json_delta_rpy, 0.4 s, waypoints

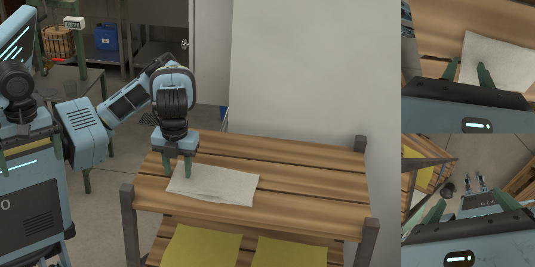R 297 37 1424, 0 0 -100, 0 -100 0, 110. L 385 370 1320, -3 7 -100, 75 66 3, 44. Camera 1260 -143 2078, -70 47 -54, 55 84 1

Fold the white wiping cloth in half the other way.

{"right": {"position": {"x": 0.1, "y": -0.1, "z": 0.1}}, "left": {"position": {"x": 0.0, "y": 0.1, "z": -8.0}, "rotation": {"roll": -0.2, "pitch": 0.0, "yaw": 0.0}}}
